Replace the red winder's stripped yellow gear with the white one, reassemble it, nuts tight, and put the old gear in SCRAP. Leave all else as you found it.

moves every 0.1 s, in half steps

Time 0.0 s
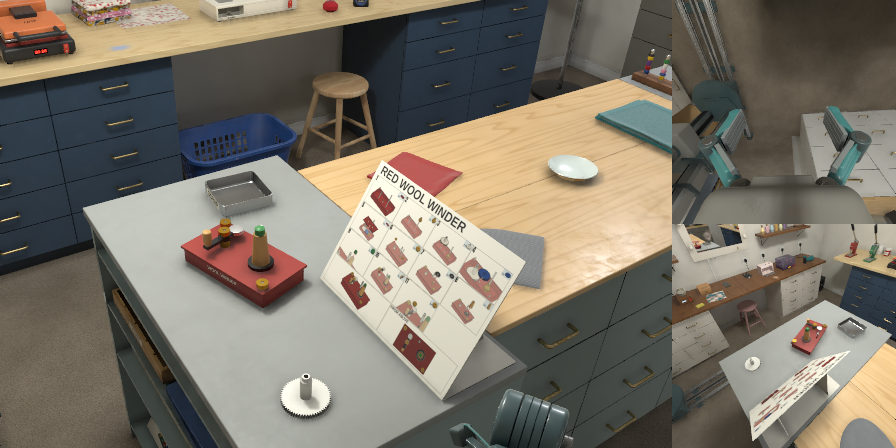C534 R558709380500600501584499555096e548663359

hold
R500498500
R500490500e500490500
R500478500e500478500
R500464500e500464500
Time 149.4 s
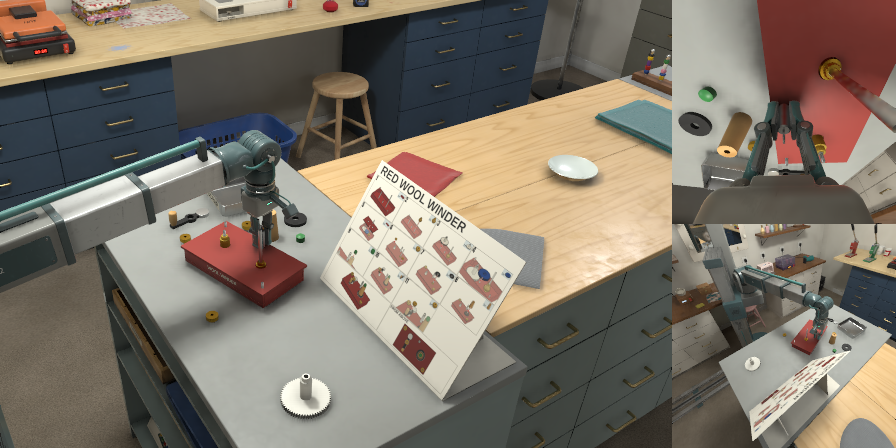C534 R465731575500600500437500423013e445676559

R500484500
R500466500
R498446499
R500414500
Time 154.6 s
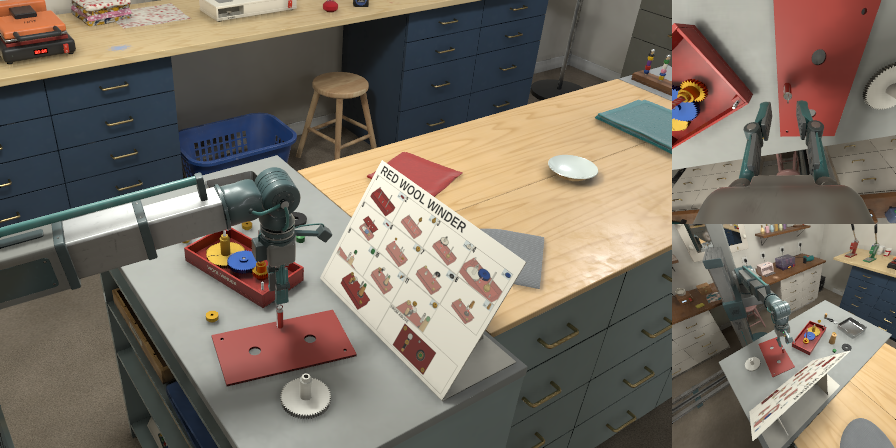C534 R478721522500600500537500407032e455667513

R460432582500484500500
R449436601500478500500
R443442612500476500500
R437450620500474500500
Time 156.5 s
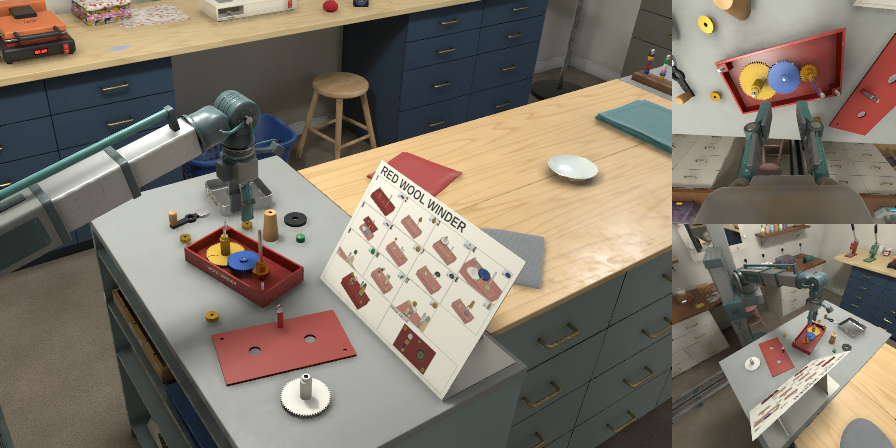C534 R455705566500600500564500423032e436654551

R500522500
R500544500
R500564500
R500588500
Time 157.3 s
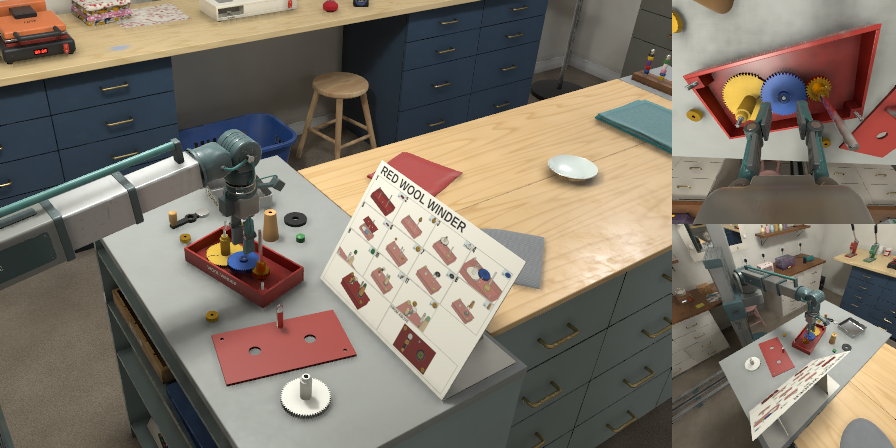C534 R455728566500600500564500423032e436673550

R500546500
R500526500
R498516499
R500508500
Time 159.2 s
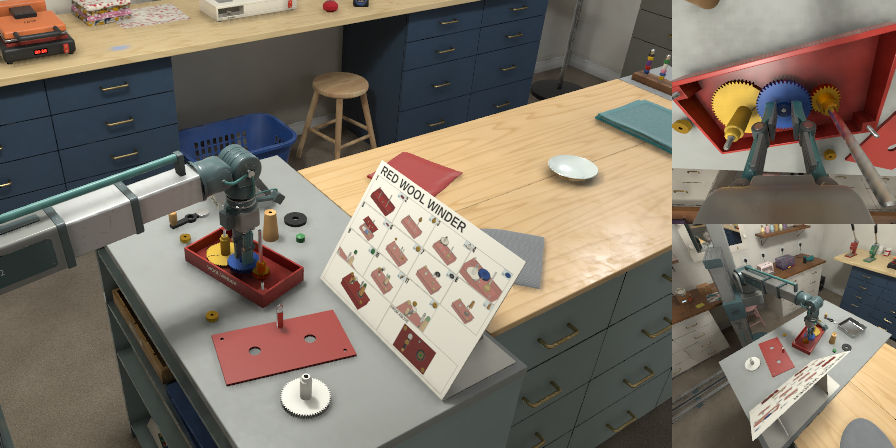C534 R455735566500600500564500423018e436679550

R500476500
R500452500
R497438498
R483440485
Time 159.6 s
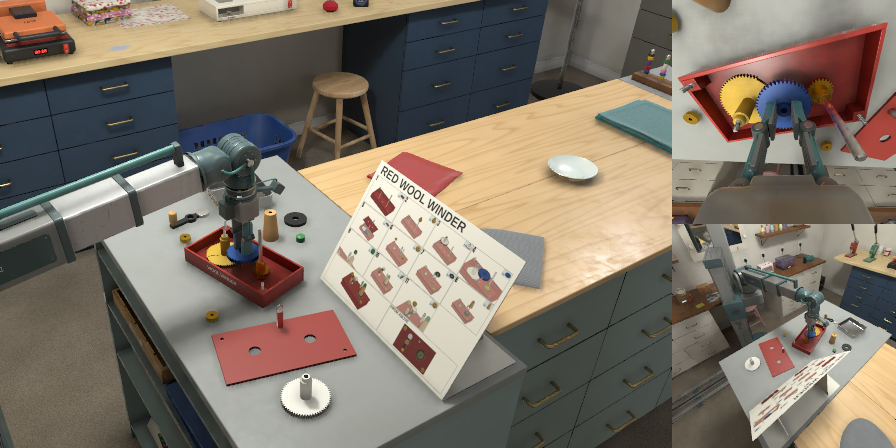C534 R455727566500600500564500423018e436674550

R468454469
R448474449
R434490437
R423508426
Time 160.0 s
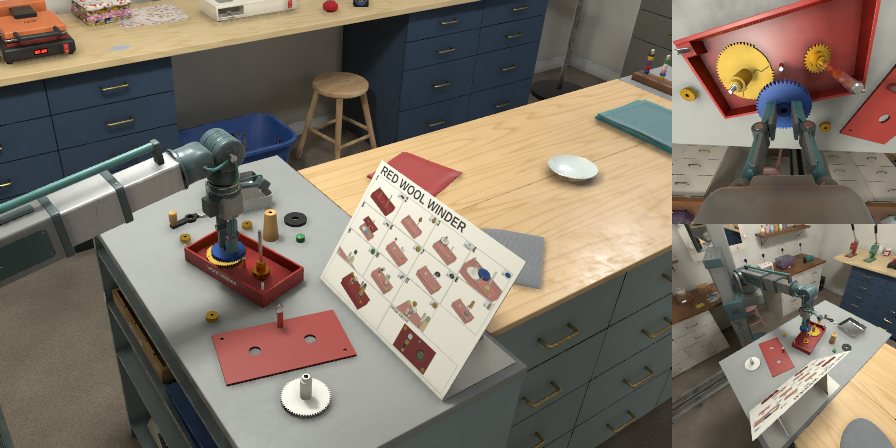C534 R446723558500600500564500423018e429669544

R418522423
R423536426499498502500
R433546436
R451552455
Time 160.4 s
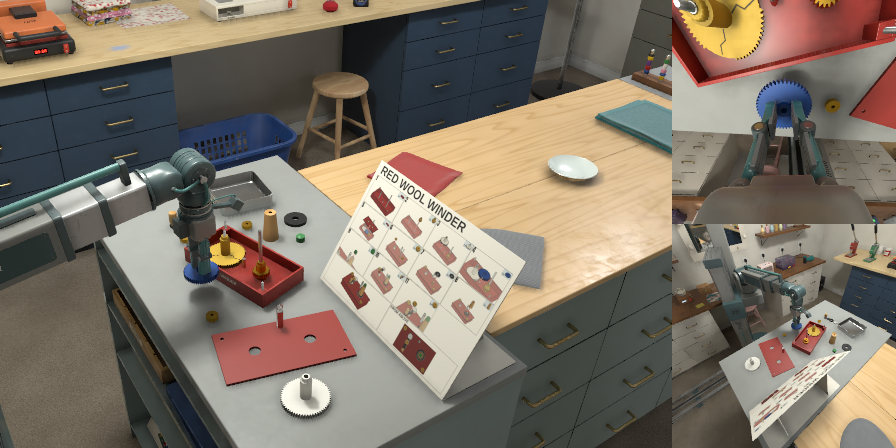C534 R434729546500600500565500424018e416673532

R470552473
R485546487
R495536494
R498526499
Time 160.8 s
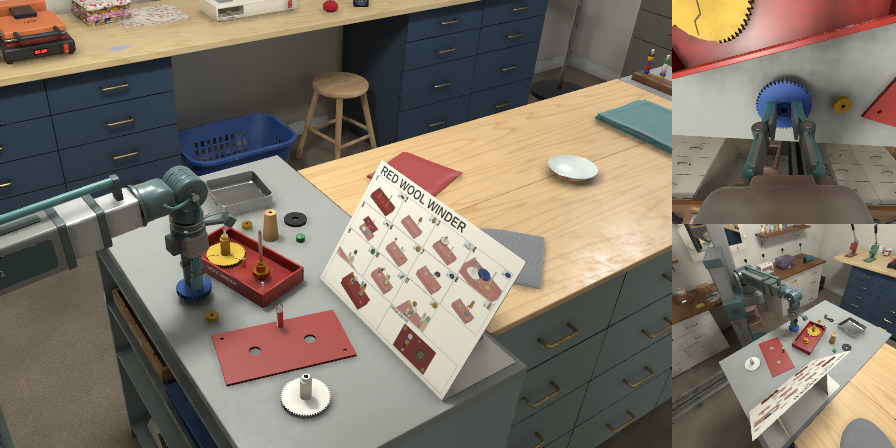C534 R431736543500600500565500424018e412680528

R500516500500500500513
R500508500
R500504500
hold
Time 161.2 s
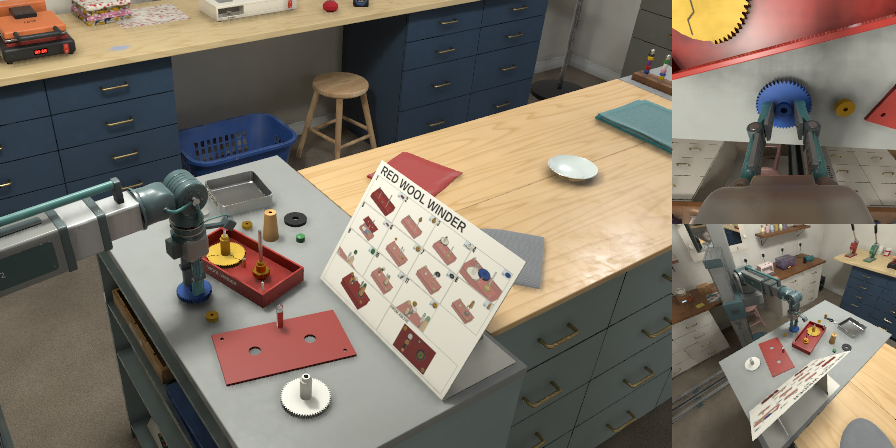C534 R431738543500600500565500424032e412682528

hold
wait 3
R500482500
R500466503500500500503
R505448516500498500500
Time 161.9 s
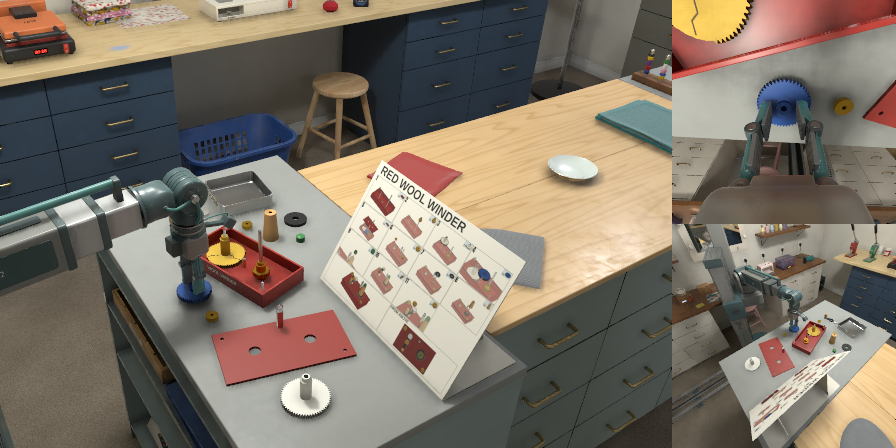C534 R431736543500600500565500424032e412680528

R512442534500496500500
R524440559500492500500
R531442577500490500500
R538446594500490500500
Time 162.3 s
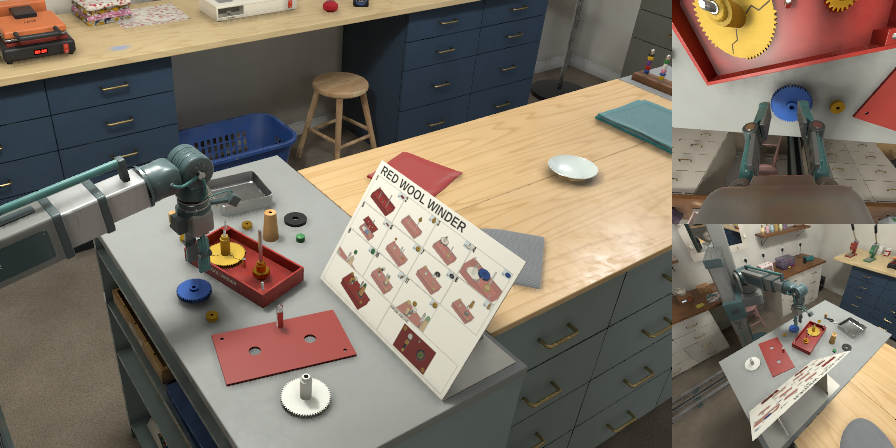C534 R434726551500600500567500426035e415672536

R541450604500488500500
R541458604500488500500
R536468593500490500500
R527482572500492500500
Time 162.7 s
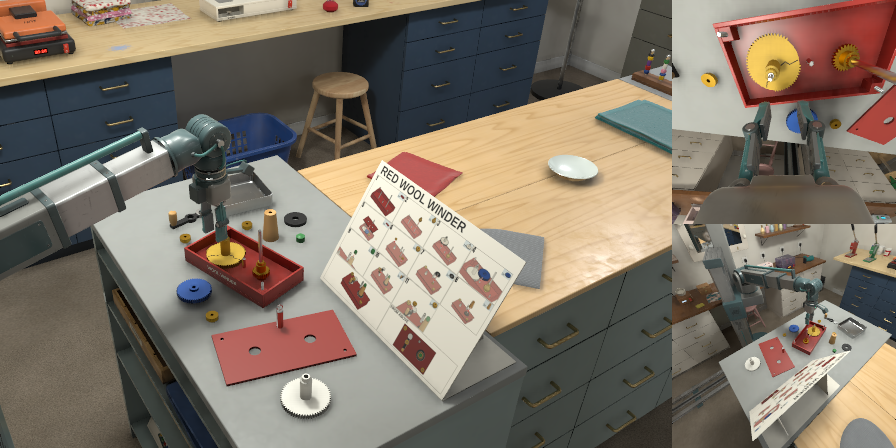C534 R441718568500600500572500431035e423665552

R519494551500494500500
R512504531
R507508518
hold
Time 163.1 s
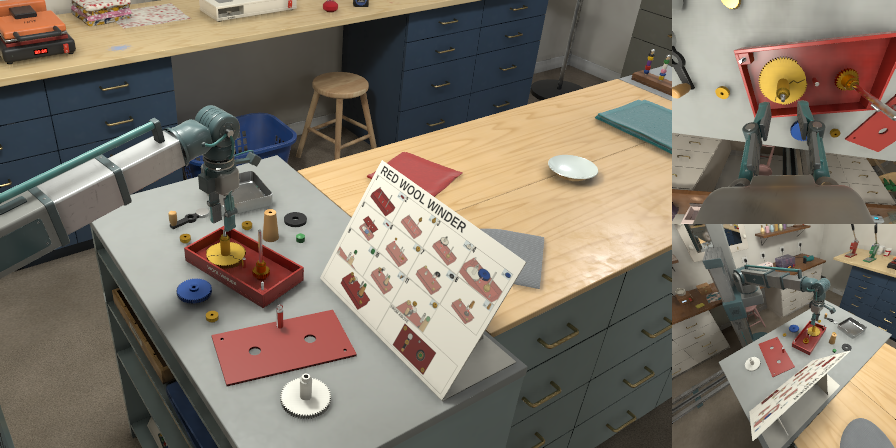C534 R443718575500600499574500433035e426665559

R500504503
hold
hold
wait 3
R500508500
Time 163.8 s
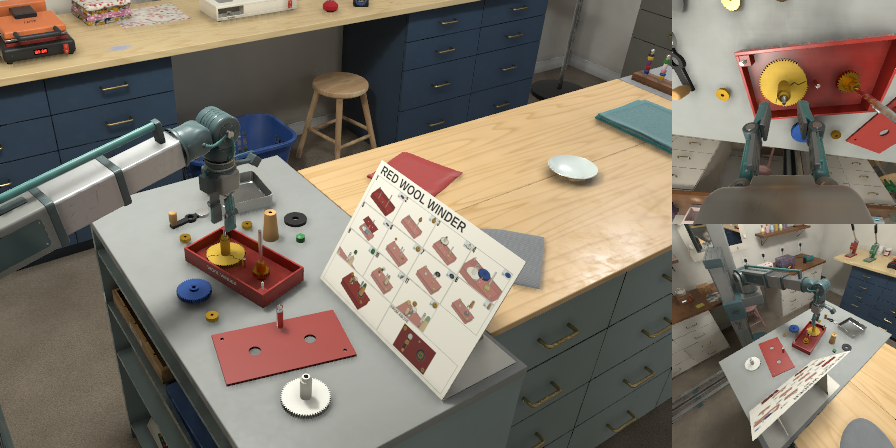C534 R444719576500600500574500433035e426665559

R500520500
R500538500
R500554500
R500564500
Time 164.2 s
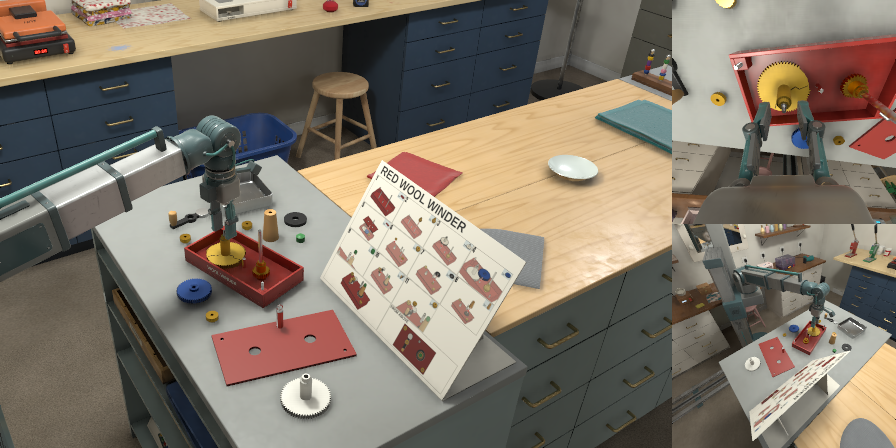C534 R444725576500600499574500433035e426670559

R500566500
R500554500
R500538500
R500522500
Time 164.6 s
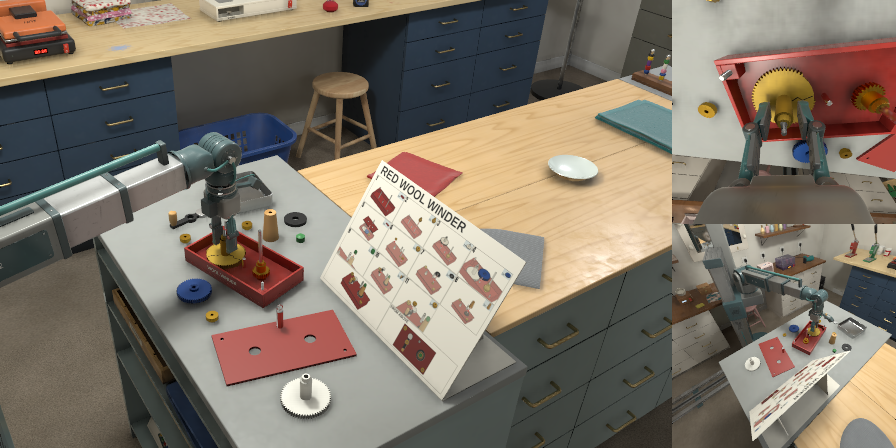C534 R444734576500600499574500433035e426678559

R500514500
hold
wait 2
R500500500500500500475
hold
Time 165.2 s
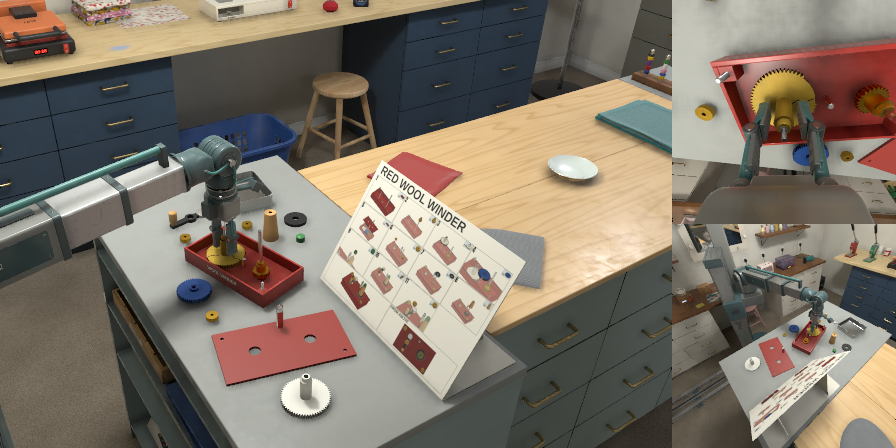C534 R444735576500600500574500433035e426679559

hold
hold
hold
hold
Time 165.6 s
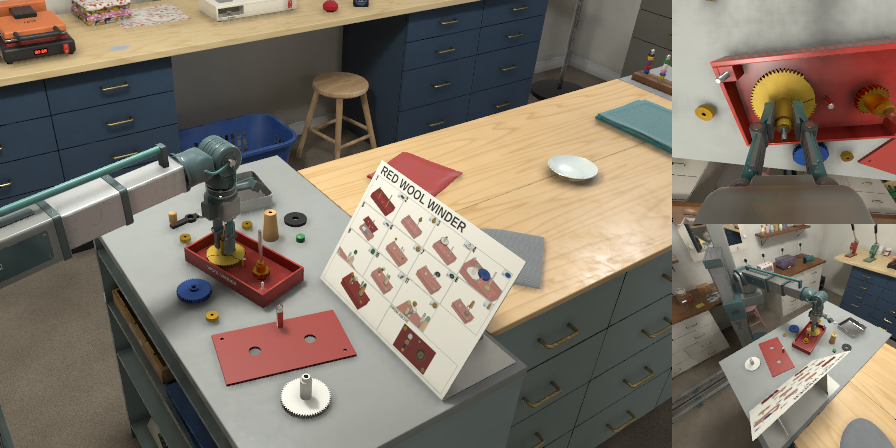C534 R444735576500600500574500433021e426679559

hold
hold
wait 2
R500494500
R500486500
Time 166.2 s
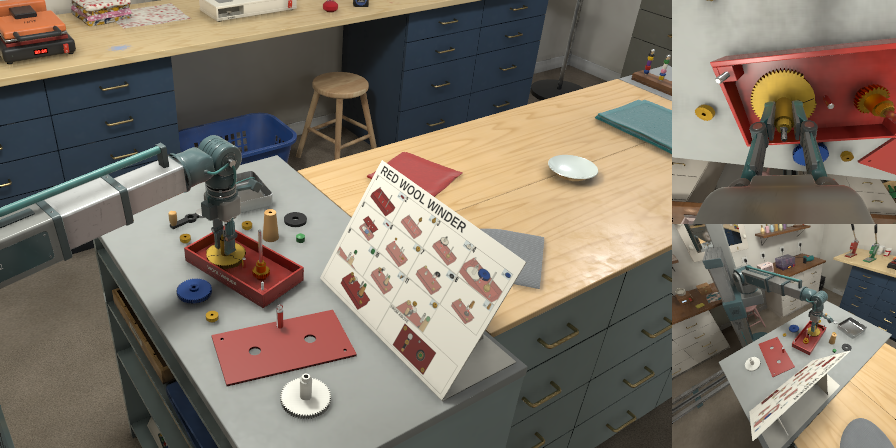C534 R444735576500600500574500433021e426679559

R500474500
R500460500
R500436500
R500418500
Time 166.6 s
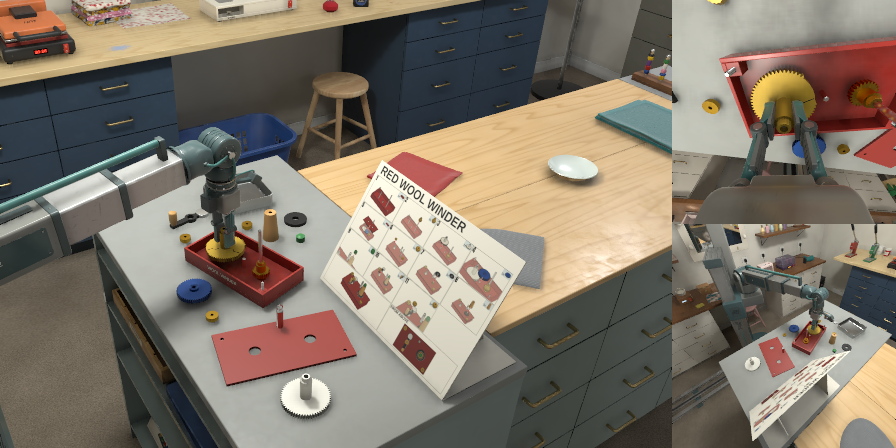C534 R444729576500600500574500433021e426674559

R500414500
R500424500
R500444500
R500460500
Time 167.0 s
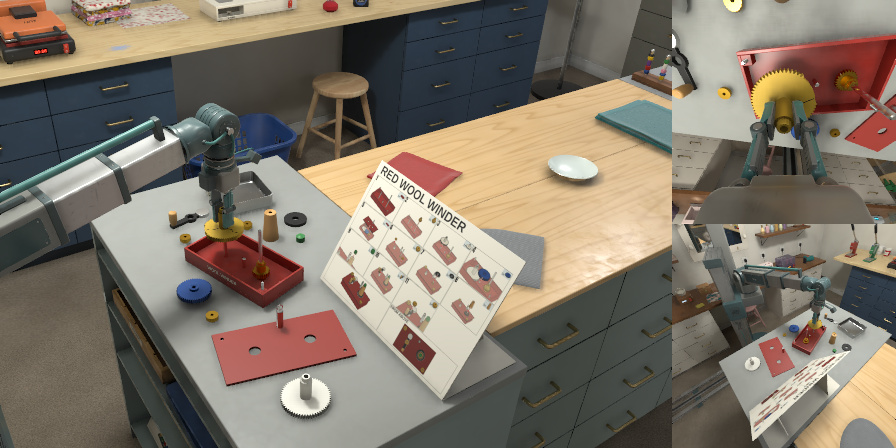C534 R444716576500600500574500433021e426663559

hold
hold
hold
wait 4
R499490504
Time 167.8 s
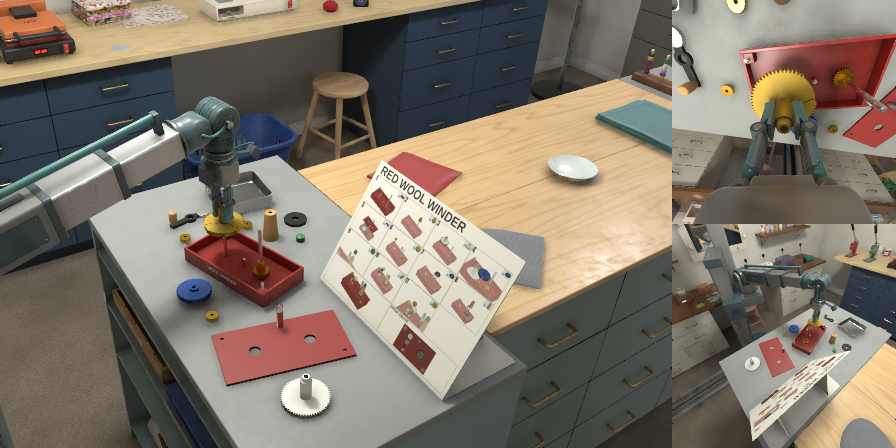C534 R444713576500600499574500433021e426661559

R501484513500498500500
R499478532500496500500
R500480554500494500500
R500486589500490500500
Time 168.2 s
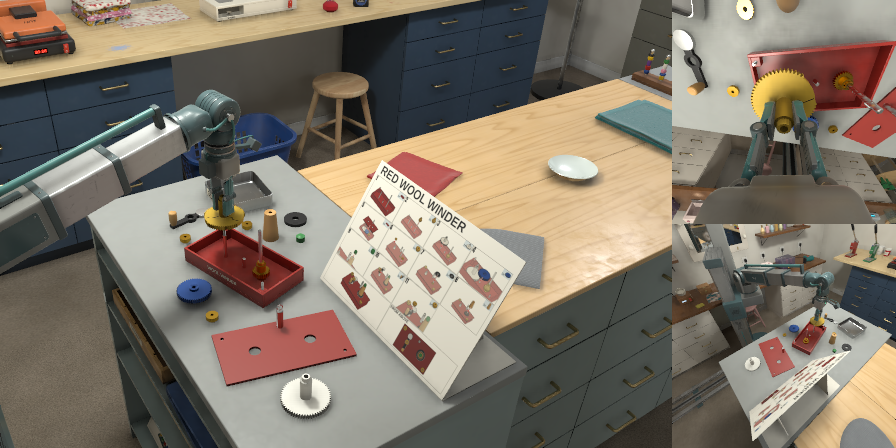C534 R444710580500600499575500434021e426658563

R500492616500488500500
R499502633500486500500
R499510640502484501500
R498516642503484500500
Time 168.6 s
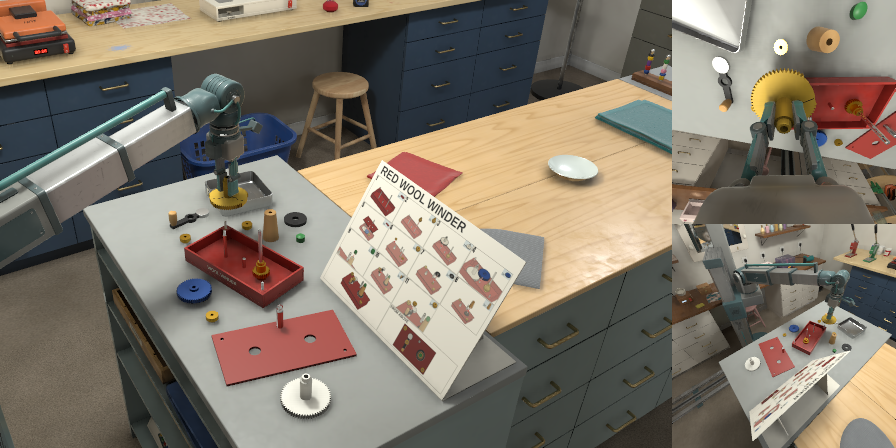C534 R443710601500600499580500440021e428657582

R498520642503484500500
R499526640501486498500
R499534638500486500500
R498540628500486500500
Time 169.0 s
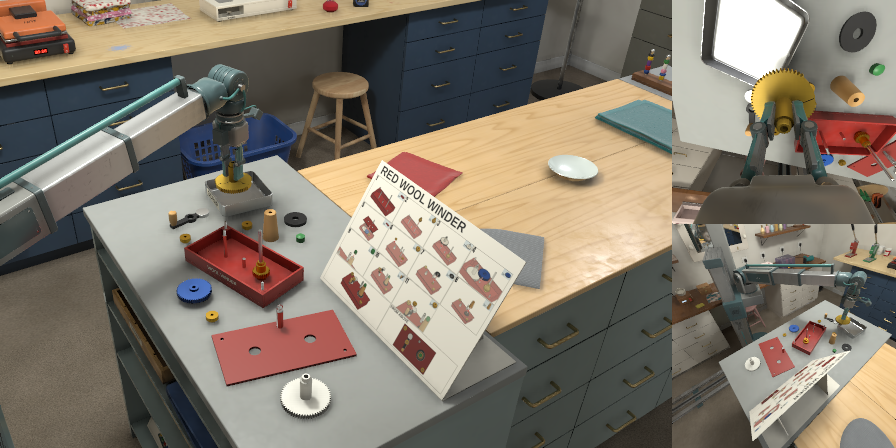C534 R443714624500600499585500447021e429661605

R499542613502488501500
R499540586502490501500
R500534557
R498526530
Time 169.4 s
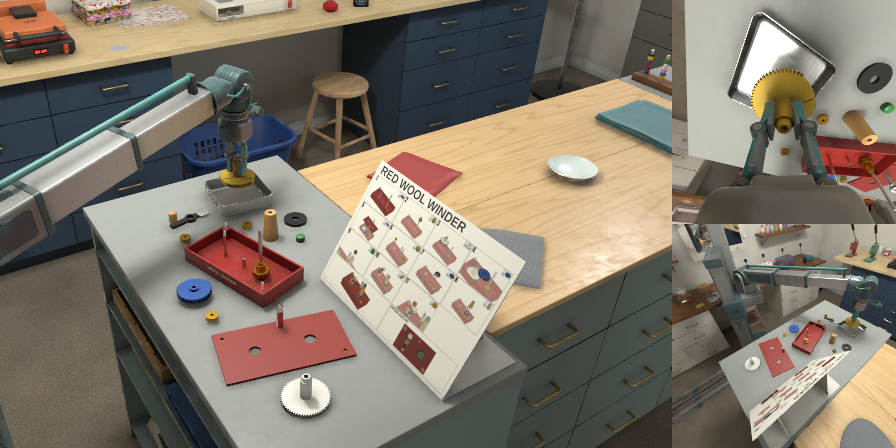C534 R443721641499600500588500453021e430667620

R499518514
R499512504
hold
hold
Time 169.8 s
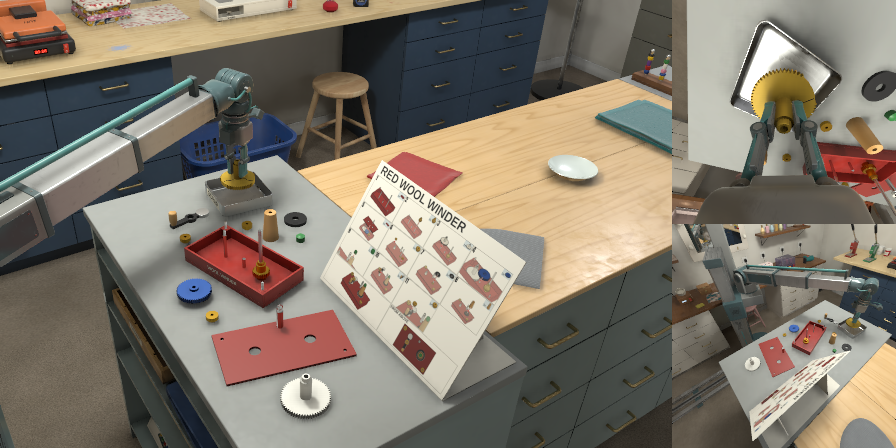C534 R443724642499600500588500453021e430669622

hold
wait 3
R500506503
R499516504
R498532506
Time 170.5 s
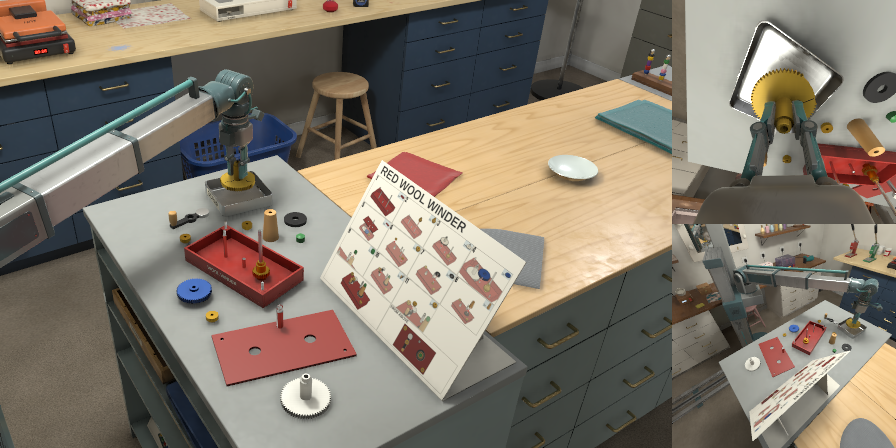C534 R443725643499600500588500453021e430670622

R498544506
R498552506
R498550503
R499542502
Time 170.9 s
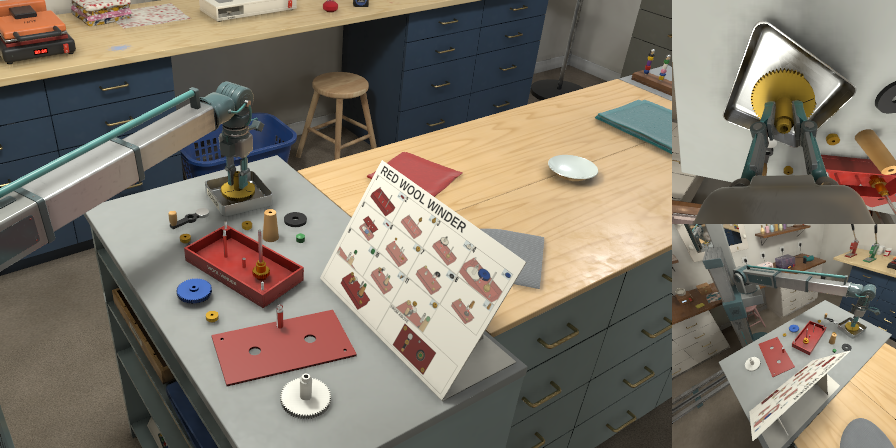C534 R443734644499600500588500453021e429677623

R500528500
R500518500
R500512500500500500513
hold
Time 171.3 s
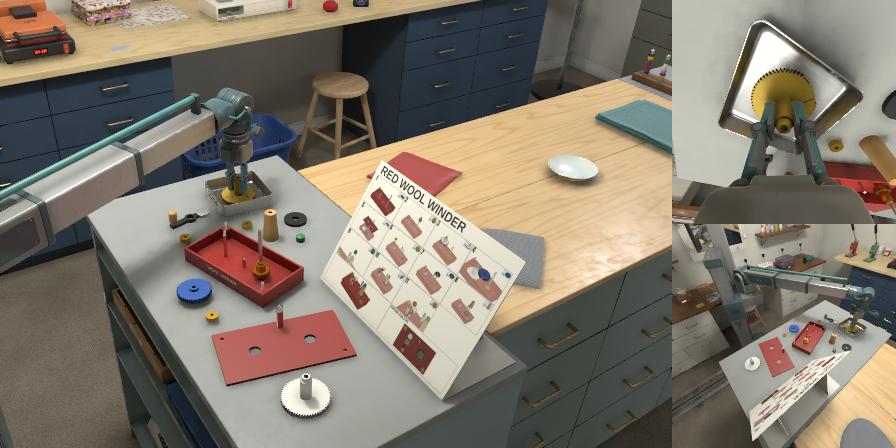C534 R443737644499600500588500453022e429681623

hold
hold
hold
hold
R501484498
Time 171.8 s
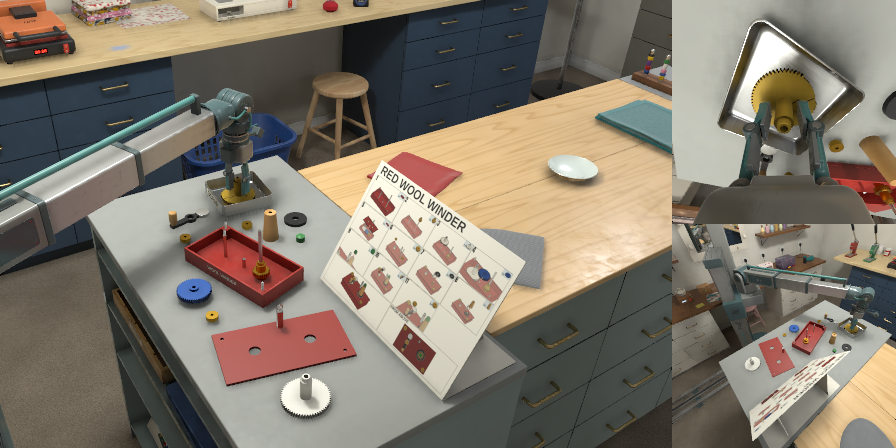C534 R443737644499600500588500453034e429681623

R501464498
R500436500501500498500
R500418497
R503412485500502500500
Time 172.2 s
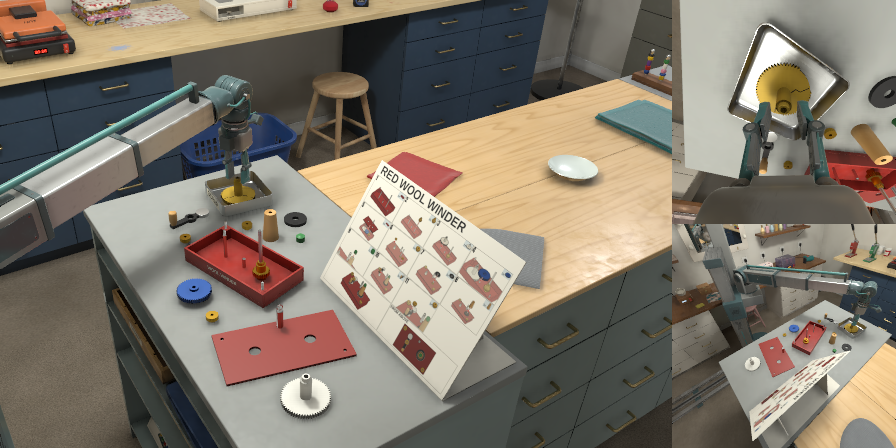C534 R443727643500600500588500453034e429673622

R510418465500504500500
R520430438500510500500
R528442411500512500500
R533452390500516500500
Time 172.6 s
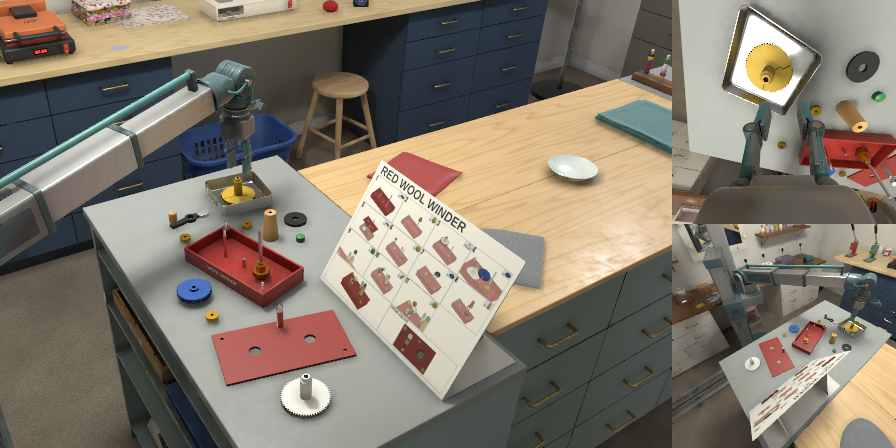C534 R446715633500600500586500448034e431662614

R538460377500518500500
R540468371500520500500
R541472366500520500500
R540480363497520500500
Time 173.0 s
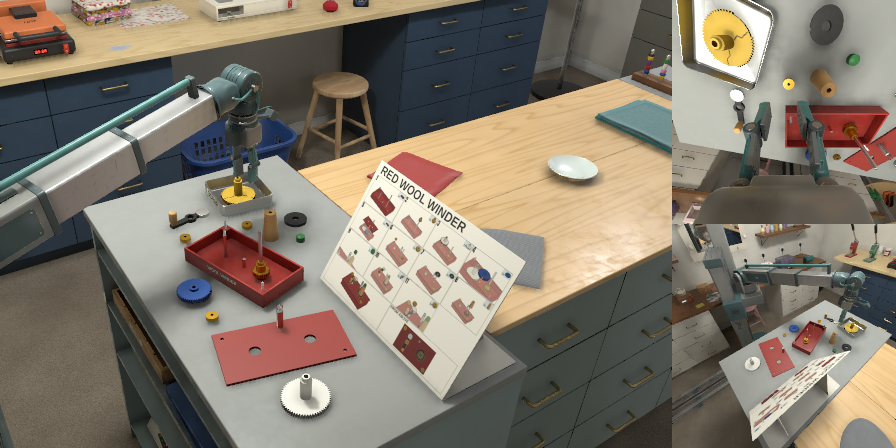C534 R453709611500600501579501439034e436657594

R540484363497520500500
R542486365498520499500
R542488365500520500500
R542490365500520500500
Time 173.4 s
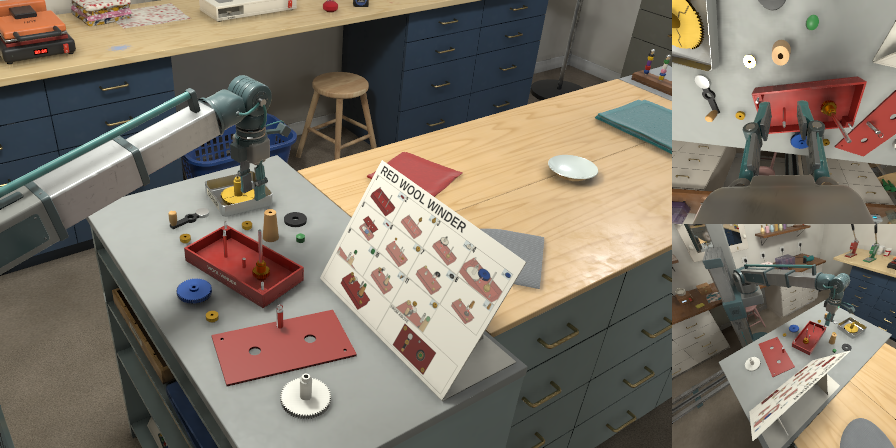C534 R460707588500600501572500430034e441655573

R542492365500520500500
R542494365498520499500
R542496365498520499500
R540500363498520499500
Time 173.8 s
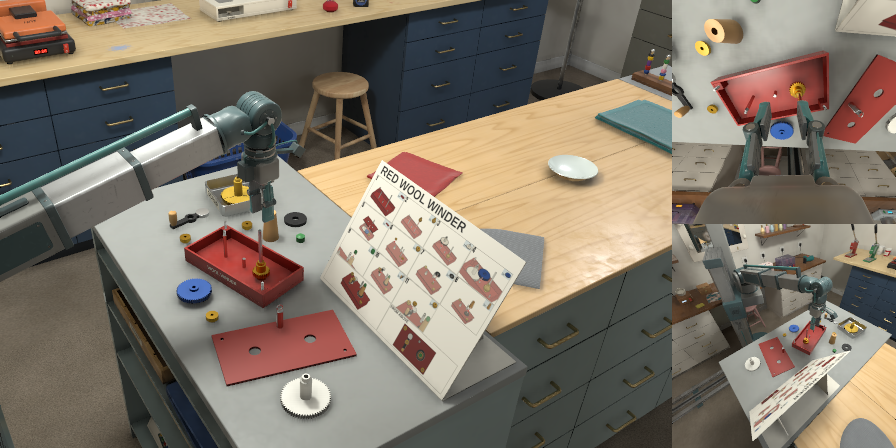C534 R467706565500600500563500422034e446654553

R542502365500520500500
R540502363499520502500
R542502365499520502500
R542506365498520499500
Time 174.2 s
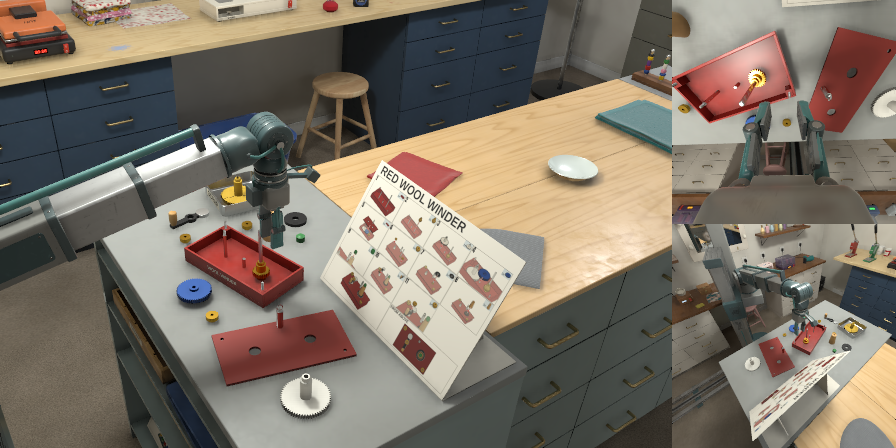C534 R474706542500600501553501415034e452654532

R542508365498520499500
R540510363498520499500
R540512363498520499500
R542514365500520500500
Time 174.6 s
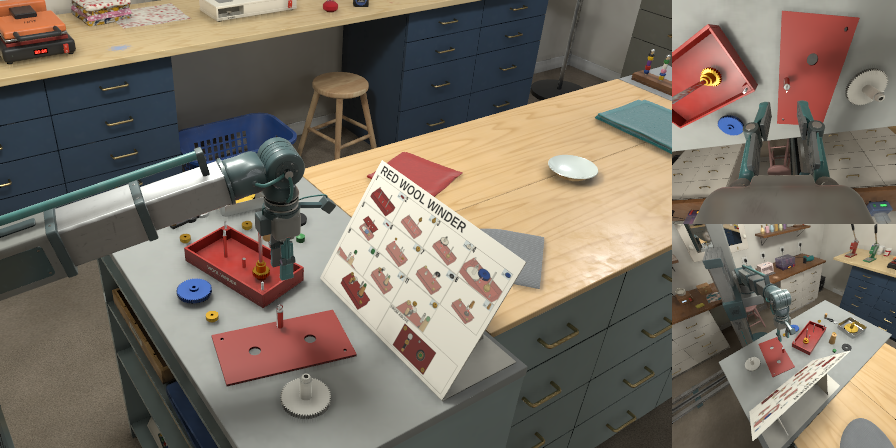C534 R481708519500600500543500410034e457656513

R542518365500520500500
R542522365500520500500
R541526366498520499500
R539530368497520500500
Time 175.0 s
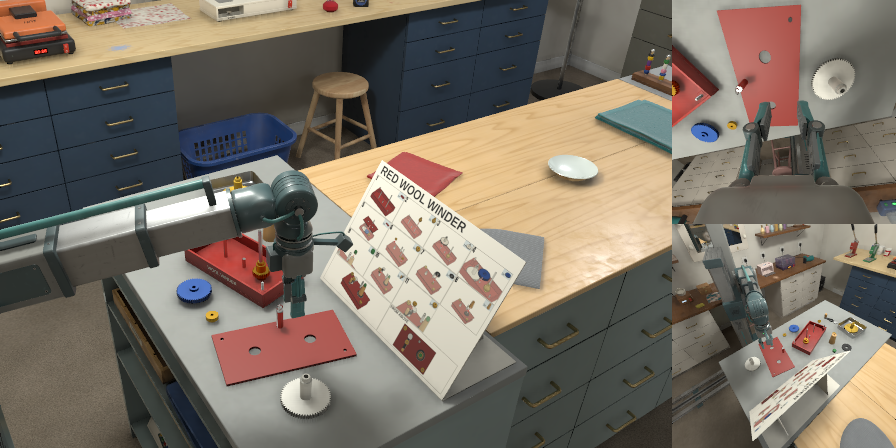C534 R488712496500600501532501405034e463659493

R539536372497518500500
R537544381498516499500
R531550396498514499500
R523550425500512500500
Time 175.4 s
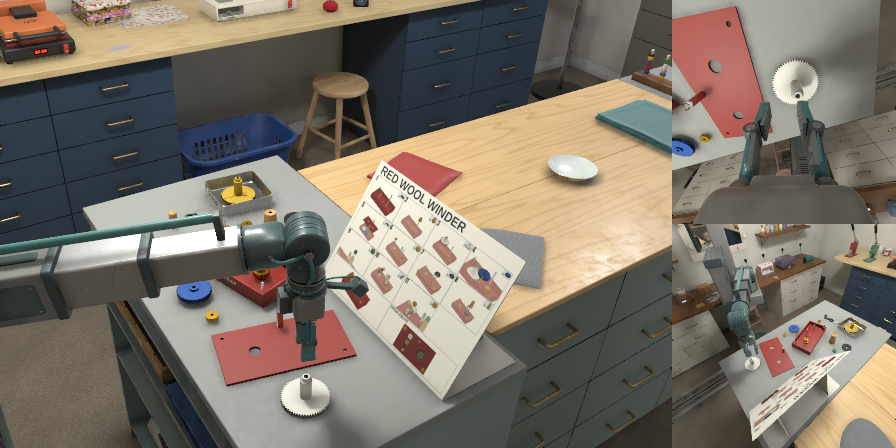C534 R494719477500600500523500403034e468665476

R514544453
R508534476
R503524490
hold
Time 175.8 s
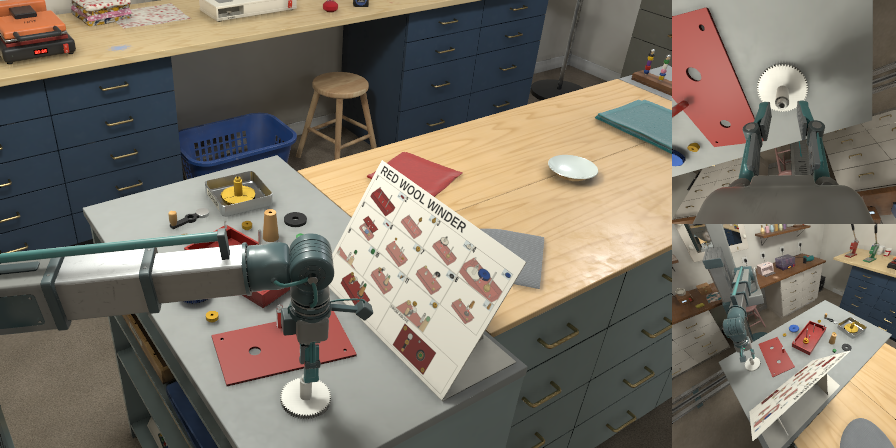C534 R495725472500600500521500402034e470670470

hold
hold
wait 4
R498508503
R495518504
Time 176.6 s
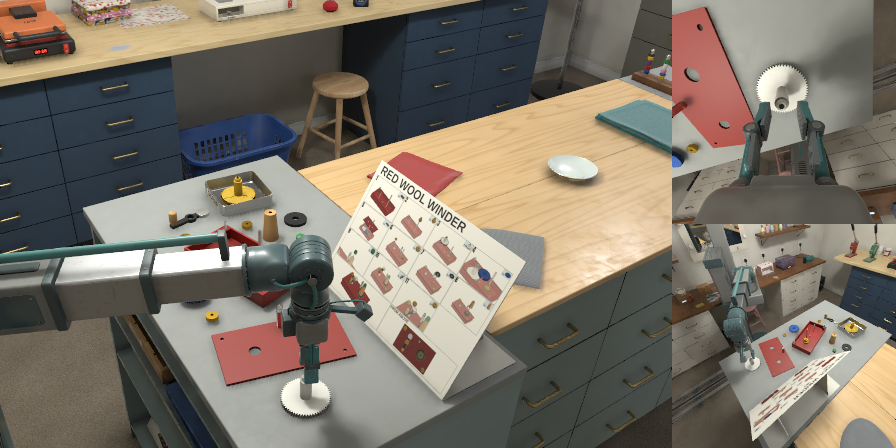C534 R495726473500600500521500402034e470671470

R494532505
R495544504
R498550503
R499548502
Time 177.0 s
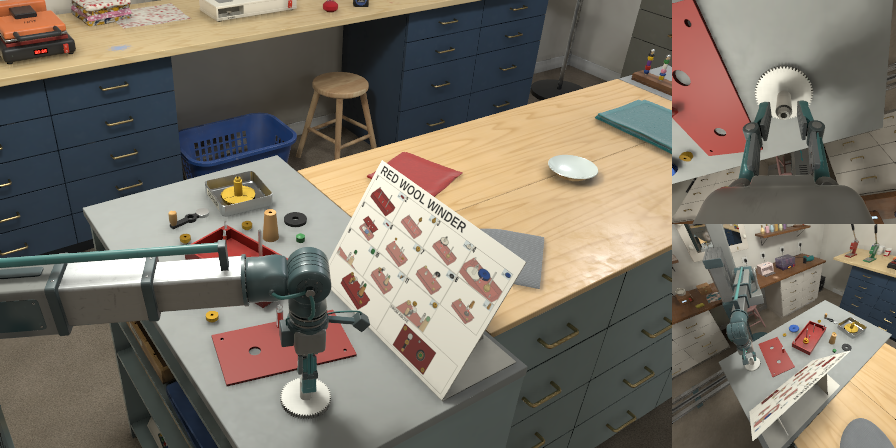C534 R494733473500600500521500402034e469676471

R500538500
R500528500
R500518500
R500512500
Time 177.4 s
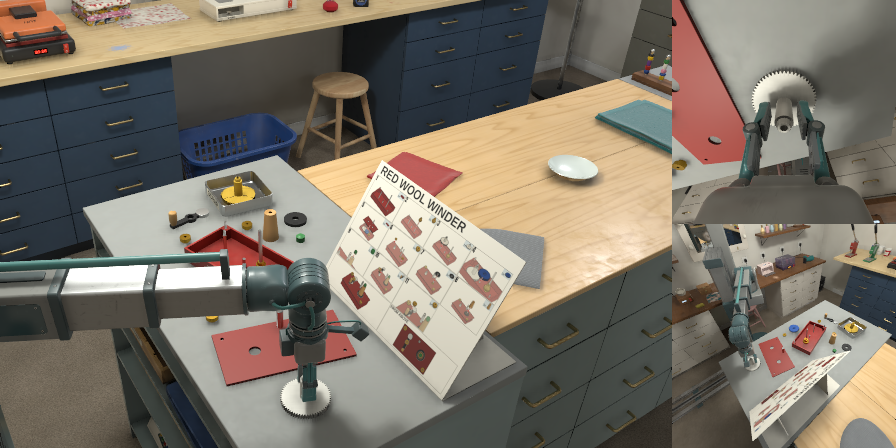C534 R494738473500600500521500402034e469681471

hold
hold
R500500500500500500476
hold
hold
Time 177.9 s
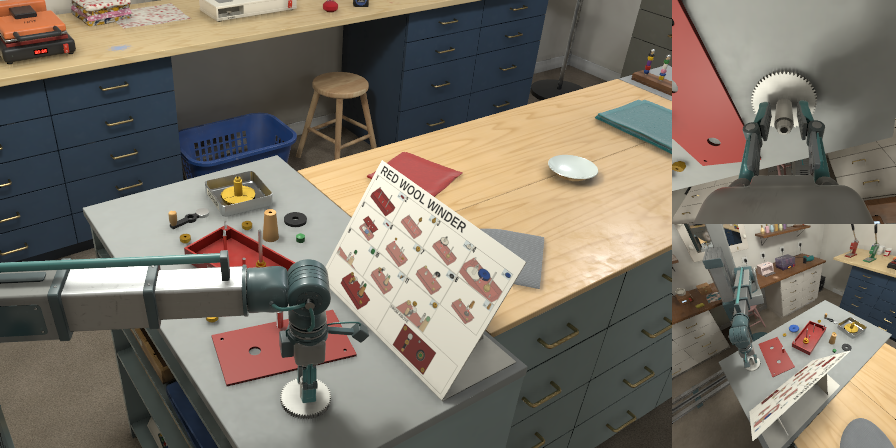C534 R494738473500600500521500402033e469682471

hold
hold
hold
hold
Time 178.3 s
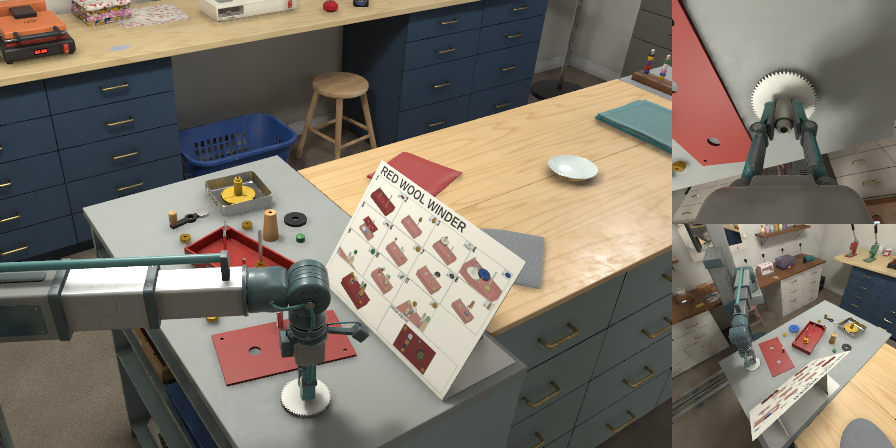C534 R494738473500600500521500402021e469682471

hold
hold
hold
R500488500
R499474502
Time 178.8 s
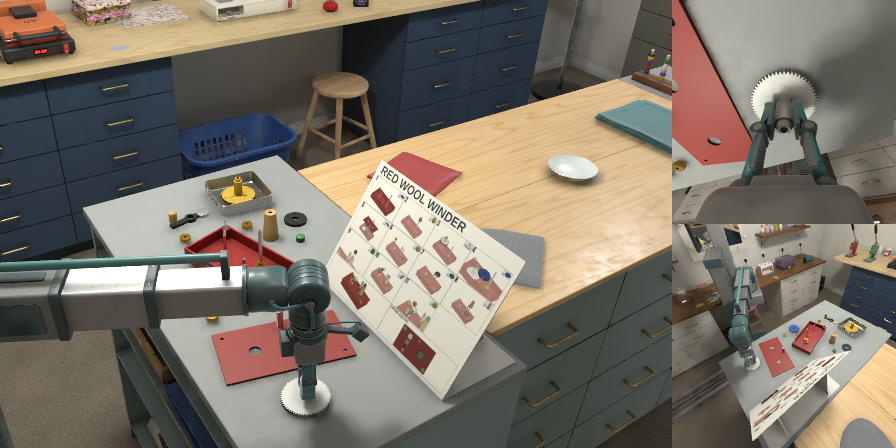C534 R494737473500600500521500402021e469682471

R492454514500498500500
R485442531500494500500
R473434554500488500500
R462434576500484500500
